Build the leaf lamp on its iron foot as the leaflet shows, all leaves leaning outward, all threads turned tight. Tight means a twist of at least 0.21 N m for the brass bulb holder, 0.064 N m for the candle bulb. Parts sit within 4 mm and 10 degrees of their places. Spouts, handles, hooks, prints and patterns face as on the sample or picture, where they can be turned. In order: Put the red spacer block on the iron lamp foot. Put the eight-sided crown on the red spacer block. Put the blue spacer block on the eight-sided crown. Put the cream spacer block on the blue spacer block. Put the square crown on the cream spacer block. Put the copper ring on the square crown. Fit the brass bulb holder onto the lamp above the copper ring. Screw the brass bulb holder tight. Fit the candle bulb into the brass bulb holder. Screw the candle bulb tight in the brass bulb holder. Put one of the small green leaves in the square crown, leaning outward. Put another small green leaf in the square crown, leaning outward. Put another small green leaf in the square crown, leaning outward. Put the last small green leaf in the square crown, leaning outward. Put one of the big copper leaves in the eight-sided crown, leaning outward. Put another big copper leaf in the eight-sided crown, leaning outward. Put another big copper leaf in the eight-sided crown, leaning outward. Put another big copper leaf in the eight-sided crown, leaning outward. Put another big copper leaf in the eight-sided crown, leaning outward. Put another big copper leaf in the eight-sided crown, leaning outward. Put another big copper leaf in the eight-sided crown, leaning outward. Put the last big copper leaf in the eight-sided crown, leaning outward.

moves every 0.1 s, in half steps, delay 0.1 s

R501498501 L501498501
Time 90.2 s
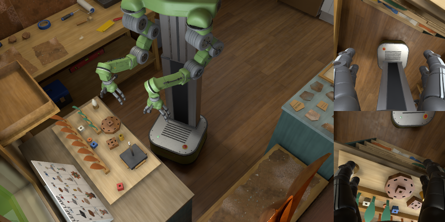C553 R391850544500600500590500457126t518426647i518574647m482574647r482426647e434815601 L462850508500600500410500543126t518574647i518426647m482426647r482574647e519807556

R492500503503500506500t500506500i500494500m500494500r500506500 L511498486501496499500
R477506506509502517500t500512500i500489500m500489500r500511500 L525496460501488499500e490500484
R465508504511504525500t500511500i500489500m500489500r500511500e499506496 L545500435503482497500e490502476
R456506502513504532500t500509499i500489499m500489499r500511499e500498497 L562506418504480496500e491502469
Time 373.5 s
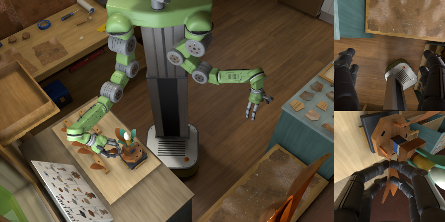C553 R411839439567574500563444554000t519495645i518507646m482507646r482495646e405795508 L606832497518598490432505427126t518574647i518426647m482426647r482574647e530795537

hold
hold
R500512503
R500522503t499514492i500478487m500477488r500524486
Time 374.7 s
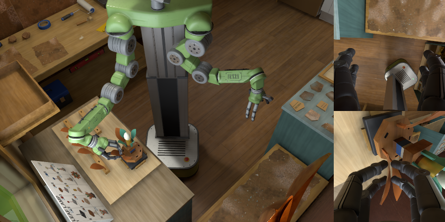C553 R411842439566575500563444554007t519489646i518512646m482512646r482490647e405797508 L606832497518598490432505427126t518574647i518426647m482426647r482574647e530795537

hold
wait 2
R487482496
R476464487
R465448479
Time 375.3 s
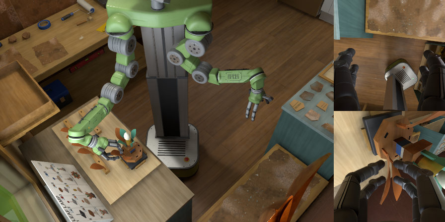C553 R411841439566575500563444554015t519484647i518516646m482516646r482484647e405796507 L606832497518598490432505427126t518574647i518426647m482426647r482574647e530795537

R457444478t500497500i500503500m500503500r500497500
R449452480501500501500t500493500i500507500m500507500r500493500
R441468486503498506500t500493500
R424490492501496510500
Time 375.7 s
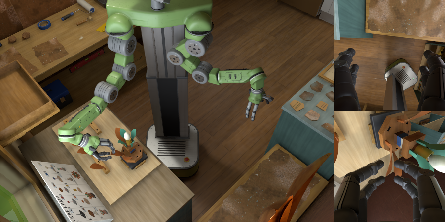C553 R402831434566575500563444554021t519482647i518518646m482518646r482482647e399787501 L606832497518598490432505427126t518574647i518426647m482426647r482574647e530795537

R407504498501496513500
R397512505504496513500e448470471
R393512509506496514500e445466471
R391510513506494514500
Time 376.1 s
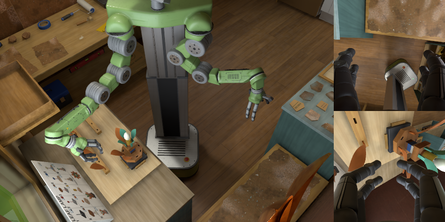C553 R384831433561579504565448554030t519477647i518522646m482523646r482477647e390780495 L606832497518598490432505427126t518574647i518426647m482426647r482574647e530795537

R394510519506494514500
R400512527504494513500
R411524536506494511500e450480490 Le500498500
R439538541506494506500
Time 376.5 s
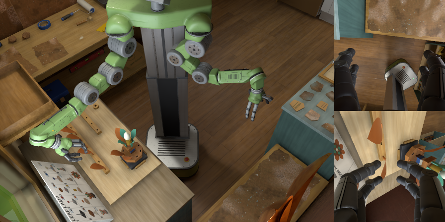C553 R362834437554584510567450555030t519477647i518522646m482523646r482477647e378774490 L606832497518598490432505427126t518574647i518426647m482426647r482574647e530796537

R471552541506496500500
R502560541507498496500
R523558537507498493500
R531554531506498491500
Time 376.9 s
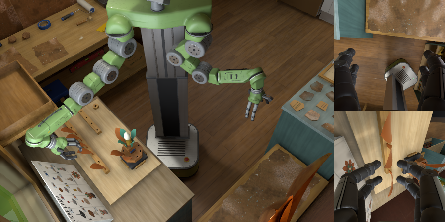C553 R354843445554583515565448555030t519477647i518522646m482523646r482477647e373776490 L606832497518598490432505427126t518574647i518426647m482426647r482574647e530795537

R527542524506498491500
R516524515
hold
hold
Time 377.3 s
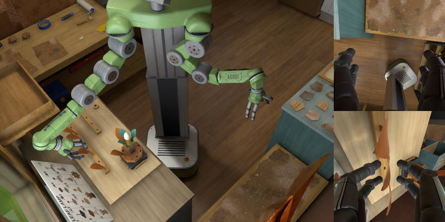C553 R359852450558579519562442553030t519477647i518522646m482523646r482477647e373781491 L606832497518598490432505427126t518574647i518426647m482426647r482574647e530795537

hold
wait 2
R504496501
hold
hold
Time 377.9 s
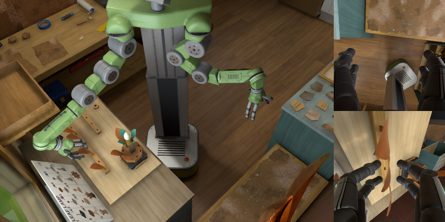C553 R359852450558579519562442553030t519477647i518522646m482523646r482477647e374781492 L606832497518598490432505427126t518574647i518426647m482426647r482574647e530795537

hold
R507508507499500499500t500503500i500498500m500498500r500503500
R511514511t500505500i500496500m500495500r500506500
R511512511t500505500i500496500
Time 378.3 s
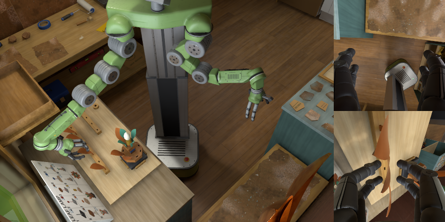C553 R360854450558579519561442553027t519478647i518522646m482522646r482478647e374781492 L606832497518598490432506427126t518574647i518426647m482426647r482574647e530795537

Rt500505500i500496500m500495500r500506500
Rt500505500i500496500m500495500r500506500
Rt500505500i500496500m500495500r500506500
Rt500505500i500496500m500495500r500506500
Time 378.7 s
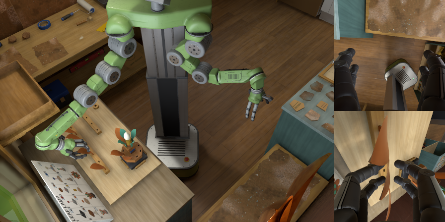C553 R360855451558579519561442554016t519485647i518517646m482516647r482486647e375783493 L606832497518598490432505427126t518574647i518426647m482426647r482574647e530795537

Rt500505500i500496500m500495500r500506500
Rt500505500i500496500m500495500r500506500
Rt500505500i500496500m500495500r500506499
Rt500505500i500496500m500495500
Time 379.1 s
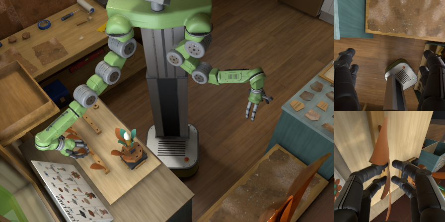C553 R360855451558579519561442554005t519491647i518512646m482510647r482492647e375783493 L606832497518598490432506427126t518574647i518426647m482426647r482574647e530795537

R501494501t500504500i500495500m500499500r500501499
R501480501t500501500i500495500
R500466500t500508496i500489495m500487494r500513494
R501462499500504503500t500516491i500478488m500476487r500525487
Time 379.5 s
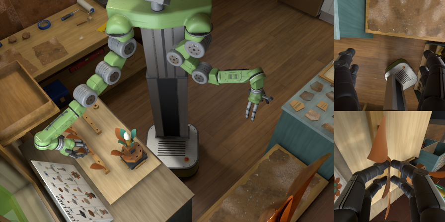C553 R360852451558579519561442554000t519493647i518510647m482509647r482493647e375783493 L606832497518598490432506427126t518574647i518426647m482426647r482574647e530795537

R506466497499508504500t500523486i500471481m500468480r500533479
R514470494499516507500r500531480
R520470491499522510500
R528466489497528511500t499520488r500530481
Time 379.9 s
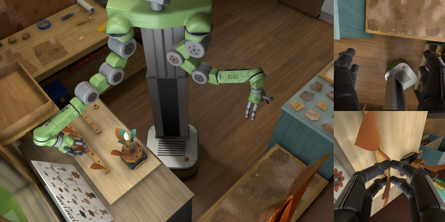C553 R361846449556582514568445549000t519496646i518508646m482507646r482495646e377780495 L606832497518598491432506427126t518574647i518426647m482426647r482574647e530795537

R534460486494534514500
R541456484493536516500
R544454484496536516500
R545452486494536514500
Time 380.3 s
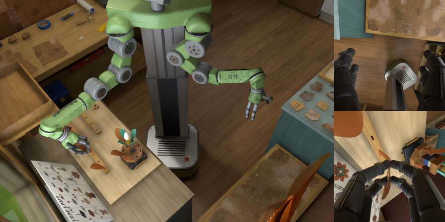C553 R368839445548588498583455533000t519496646i518508646m482507646r482495646e387782504 L606832497518598491432506427126t518574647i518426647m482426647r482574647e530795537

R545452486494536514500
R545452486494536514500
R547454487494536514500
R548454488494536514500
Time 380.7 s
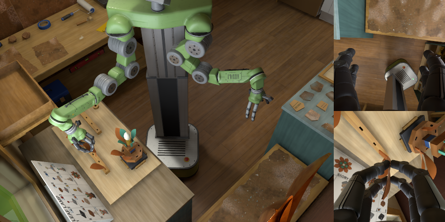C553 R377829441536592483593466511000t519496646i518508646m482507646r482495646e399784512 L606832497518598491432506427126t518574647i518426647m482426647r482574647e530795537

R548454488494536514500
R548452488493534513500
R548452488493534513500
R549452490493536513500
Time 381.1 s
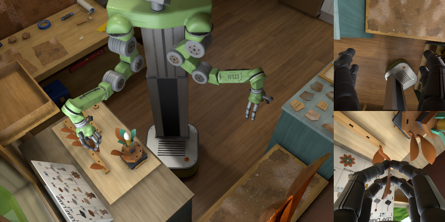C553 R386820438520594472596476488000t519496646i518508646m482507646r482495646e409785519 L606832497518598491432506427126t518574647i518426647m482426647r482574647e530795537

R551454491493536513500
R552454495492536514500
R552452495492536514500
R552452498492536514500
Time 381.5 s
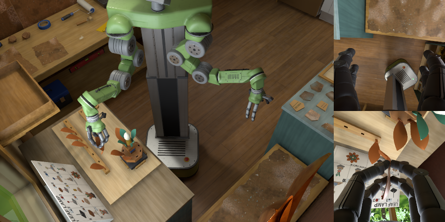C553 R396810436502593464592484464000t519496646i518508646m482507646r482495646e417788523 L606832497518598491432506427126t518574647i518426647m482426647r482574647e530795537

R552452501492536511500
R555456507490536513500
R554456511489534511500
R552458521487534510500
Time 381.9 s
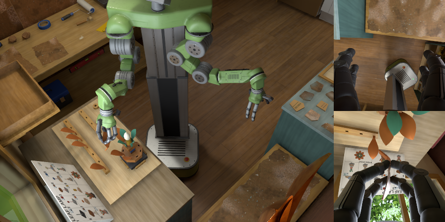C553 R407801436483590460581490443000t519496646i518508646m482507646r482495646e423789524 L606832497518598491432506427126t518574647i518426647m482426647r482574647e530795537

R548462531484534507500
R543468542480534506500
R537472554477532500500
R531480565476530493500
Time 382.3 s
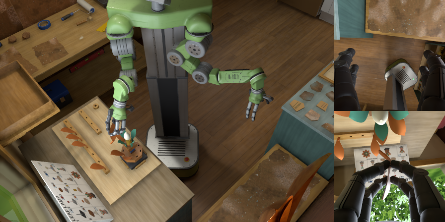C553 R416793442468583454566485426000t519496646i518508646m482507646r482495646e428791528 L606832497518598491432505427126t518574647i518426647m482426647r482574647e530795537

R529486573477530489500
R533492583482526485500
R537496590483524480500
R534504582484524476500
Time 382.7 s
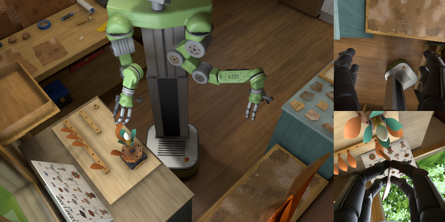C553 R423790458465578448549468419000t519496646i518508646m482507646r482495646e427794541 L606832497518598491432505427126t518574647i518426647m482426647r482574647e530795537

R529514568484524473500
R521528552487524473500
R514544540487526473500
R504566524491528475500
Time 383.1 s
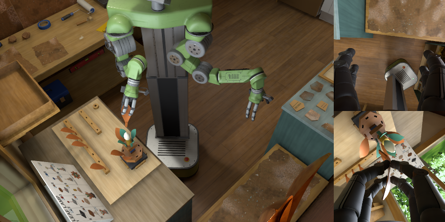C553 R429793471470578445527451417000t519496646i518508646m482507646r482495646e421796555 L606832497518598490432505427126t518574647i518426647m482426647r482574647e530795537

R496584510494530475500
R489600500496530476500
R489610494496526479500
R491610494497516486500
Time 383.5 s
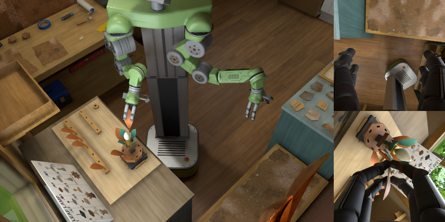C553 R428811472472580447501445417000t519496646i518508646m482507646r482495646e416800564 L606832497518598490432505427126t518574647i518426647m482426647r482574647e530795537

R496604499
R499584501
R500562503
R500534503
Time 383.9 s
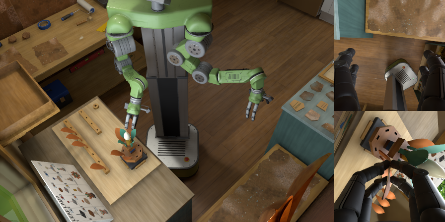C553 R428831472473581447494444417000t519496646i518508646m482507646r482495646e414805570 L606832497518598490432505427126t518574647i518426647m482426647r482574647e530795537

hold
hold
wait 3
R497500500
hold
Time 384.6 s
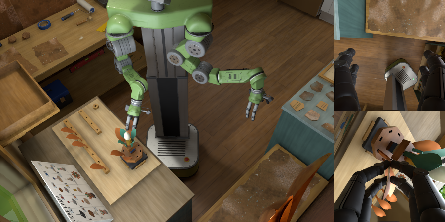C553 R428834472473581447495444417000t519496646i518508646m482507646r482495646e414806572 L606832497518598490432505427126t518574647i518426647m482426647r482574647e530795537

R497500500
hold
hold
R499504501497498503500
R499508504494496503500e490508513 Le500498500
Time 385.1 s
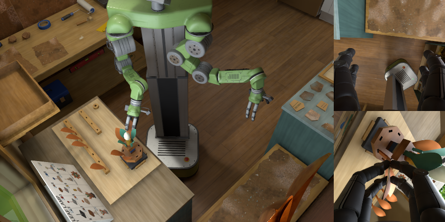C553 R427834472473580447495444417000t519496646i518508646m482507646r482495646e414806572 L606832497518598490432505427126t518574647i518426647m482426647r482574647e530795537

R497510506e492512511 Le500496500
R497510503e497514506 Le500496500
R497510500e500512500 Le500496500
R500512500e500510500 Le500496500
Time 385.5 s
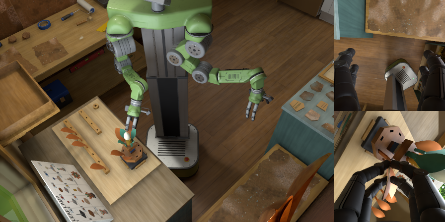C553 R427836472473579445497442419000t519496646i518508646m482507646r482495646e413808574 L606832497518598490432505427126t518574647i518426647m482426647r482574647e530795537

Re500504500
R500502500e500498500 Le501508499
hold
hold
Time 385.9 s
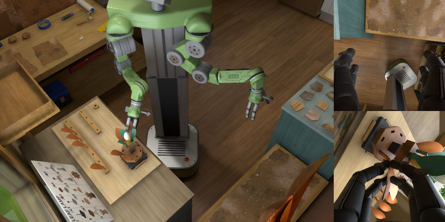C553 R427838472473579445497442419000t519496646i518508646m482507646r482495646e413809574 L606832497518598490432505427126t518574647i518426647m482426647r482574647e530795537

R500508500
R500516500
R500520500
R500516500t500516491i500477487m500476487r500523487
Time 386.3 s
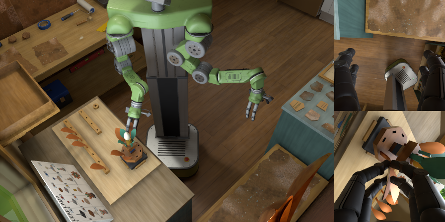C553 R427840472473579445497442419000t519496646i518508646m482507646r482495646e412809574 L606832497518598490432505427126t518574647i518426647m482426647r482574647e530796537

R500510500t500506497i500492496m500491496r500508496
Rt500499500i500501500m500501500r500499500
Rt500499500i500501500m500501500r500499500
Rt500498500i500501500m500501500r500498500
Rt500498500i500501500m500501500r500498500
